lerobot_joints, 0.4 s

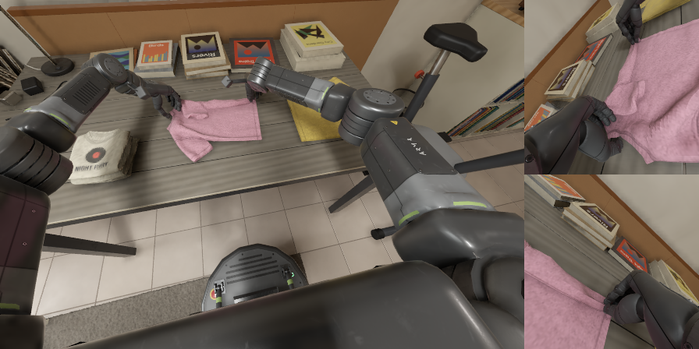R joints 87 17 -88 56 43 -49 56, 753 -111 766, 16 -1 -99, 99 0 16, 0, tips 15 40 125, 21 52 126, 4 47 124, -12 47 122, -28 49 110. L joints 88 22 -80 36 103 -54 -42, 725 194 765, 0 0 -100, -70 72 0, 34, tips 15 -22 124, 21 -71 125, 4 -72 126, -12 -73 121, -27 -74 109. Torso joints 179. Base. Head -12 52. Camera 149 -15 1247, 45 -13 -88, -20 -98 4
{"right_j1.pos": 87.2, "right_j2.pos": 16.8, "right_j3.pos": -87.9, "right_j4.pos": 55.6, "right_j5.pos": 43.5, "right_j6.pos": -49.4, "right_j7.pos": 55.6, "right_grip.pos": 0, "right_thumb_x.pos": 15.5, "right_thumb_y.pos": 40.1, "right_thumb_z.pos": 124.9, "right_index_x.pos": 21.1, "right_index_y.pos": 52.1, "right_index_z.pos": 126.2, "right_middle_x.pos": 3.7, "right_middle_y.pos": 47.2, "right_middle_z.pos": 123.7, "right_ring_x.pos": -12.5, "right_ring_y.pos": 46.8, "right_ring_z.pos": 122.0, "right_little_x.pos": -28.0, "right_little_y.pos": 49.2, "right_little_z.pos": 109.5, "left_j1.pos": 87.9, "left_j2.pos": 22.5, "left_j3.pos": -80.3, "left_j4.pos": 36.2, "left_j5.pos": 103.2, "left_j6.pos": -53.9, "left_j7.pos": -41.5, "left_grip.pos": 36, "left_thumb_x.pos": 14.9, "left_thumb_y.pos": -22.5, "left_thumb_z.pos": 124.5, "left_index_x.pos": 21.4, "left_index_y.pos": -71.4, "left_index_z.pos": 125.5, "left_middle_x.pos": 4.4, "left_middle_y.pos": -71.9, "left_middle_z.pos": 125.8, "left_ring_x.pos": -12.3, "left_ring_y.pos": -72.5, "left_ring_z.pos": 121.3, "left_little_x.pos": -27.3, "left_little_y.pos": -74.2, "left_little_z.pos": 109.3, "t1.pos": 179.4, "forward.pos": 0.0, "left.pos": 0.0, "turn_left.pos": 0.0, "pan.pos": -11.9, "tilt.pos": 52.4}

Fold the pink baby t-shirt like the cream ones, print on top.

{"right_j1.pos": 87.2, "right_j2.pos": 16.8, "right_j3.pos": -87.9, "right_j4.pos": 55.6, "right_j5.pos": 43.5, "right_j6.pos": -49.4, "right_j7.pos": 55.6, "right_grip.pos": 0, "right_thumb_x.pos": 20.3, "right_thumb_y.pos": 78.0, "right_thumb_z.pos": 104.3, "right_index_x.pos": 18.7, "right_index_y.pos": 27.1, "right_index_z.pos": 113.8, "right_middle_x.pos": 4.8, "right_middle_y.pos": 40.2, "right_middle_z.pos": 119.7, "right_ring_x.pos": -12.5, "right_ring_y.pos": 47.6, "right_ring_z.pos": 122.0, "right_little_x.pos": -28.0, "right_little_y.pos": 49.2, "right_little_z.pos": 109.5, "left_j1.pos": 88.7, "left_j2.pos": 23.1, "left_j3.pos": -80.3, "left_j4.pos": 37.4, "left_j5.pos": 102.8, "left_j6.pos": -54.6, "left_j7.pos": -40.4, "left_grip.pos": 37, "left_thumb_x.pos": 14.7, "left_thumb_y.pos": -21.7, "left_thumb_z.pos": 124.5, "left_index_x.pos": 21.4, "left_index_y.pos": -71.7, "left_index_z.pos": 125.6, "left_middle_x.pos": 4.4, "left_middle_y.pos": -72.3, "left_middle_z.pos": 125.8, "left_ring_x.pos": -12.2, "left_ring_y.pos": -72.6, "left_ring_z.pos": 121.3, "left_little_x.pos": -27.5, "left_little_y.pos": -73.7, "left_little_z.pos": 109.4, "t1.pos": 179.5, "forward.pos": 0.1, "left.pos": 0.0, "turn_left.pos": 0.0, "pan.pos": -11.9, "tilt.pos": 52.4}
